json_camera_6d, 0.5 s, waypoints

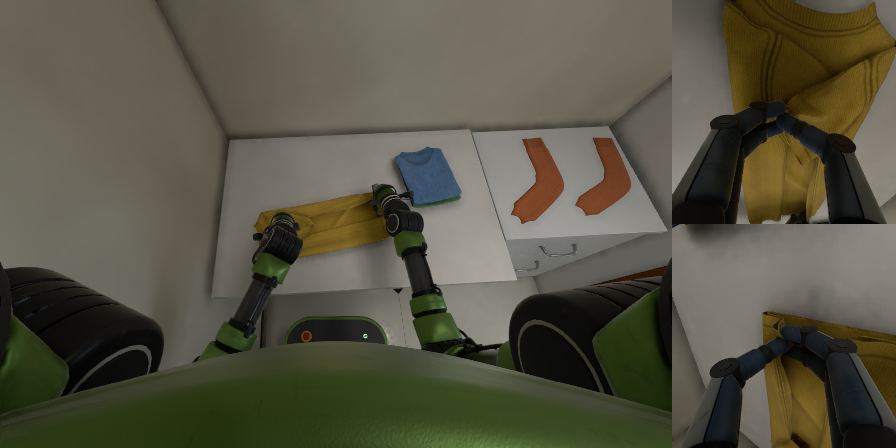R 135 -81 960, -10 -6 99, 29 95 9, 0, tips 0 -3 140, 12 6 144, -12 7 144. L -145 46 894, -3 27 96, -21 -94 26, 0, tips 0 1 139, 12 -7 144, -12 -6 144. Base. Camera 1657, 0 -40 -91
{"right": {"position": [0.135, -0.081, 0.960], "rotation": [0.953, -0.293, 0.078, 0.286, 0.954, 0.090], "gripper": 0.000, "thumb": [0.000, -0.003, 0.140], "index": [0.012, 0.006, 0.144], "middle": [-0.012, 0.007, 0.144]}, "left": {"position": [-0.145, 0.046, 0.894], "rotation": [-0.978, 0.193, -0.084, -0.209, -0.942, 0.263], "gripper": 0.000, "thumb": [0.000, 0.001, 0.139], "index": [0.012, -0.007, 0.144], "middle": [-0.012, -0.006, 0.144]}, "base": [0.000, 0.000, 0.000]}

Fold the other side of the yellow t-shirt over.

{"right": {"position": [0.135, -0.077, 0.960], "rotation": [0.953, -0.293, 0.078, 0.286, 0.954, 0.091], "gripper": 0.000, "thumb": [0.000, 0.016, 0.128], "index": [0.012, -0.013, 0.134], "middle": [-0.012, -0.013, 0.134]}, "left": {"position": [-0.144, 0.052, 0.894], "rotation": [-0.978, 0.194, -0.083, -0.209, -0.938, 0.275], "gripper": 0.000, "thumb": [0.000, -0.018, 0.127], "index": [0.012, 0.013, 0.133], "middle": [-0.012, 0.013, 0.134]}, "base": [0.000, 0.000, 0.000]}
